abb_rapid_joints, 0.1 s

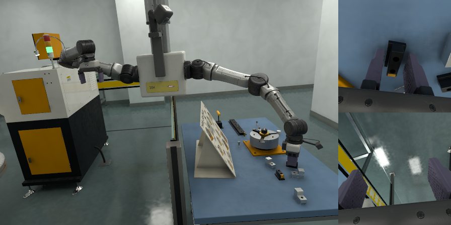R joints 145 66 -119 124 -61 98 -126, 364 -325 463, 0 0 -100, 0 -100 0, 94. L joints 63 66 -95 51 101 -60 48, 468 672 30, 0 0 -100, 90 -43 0, 32. Torso joints 405. Base. Camera 1501 273 628, -94 -16 -30, -14 99 -9
T_ROB_R: MoveAbsJ [144.8,66.5,-118.7,123.6,-60.9,97.8,-126.3], vmax, fine, tool0;
T_ROB_R: g_MoveTo 94.0;
T_ROB_L: MoveAbsJ [63.3,65.6,-94.8,51.4,100.6,-60.5,48.1], vmax, fine, tool0;
T_ROB_L: g_MoveTo 31.9;
Set_torso [405.0];
Set_base [0.0,0.0,0.0];

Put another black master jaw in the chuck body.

T_ROB_L: g_MoveTo 0.0;
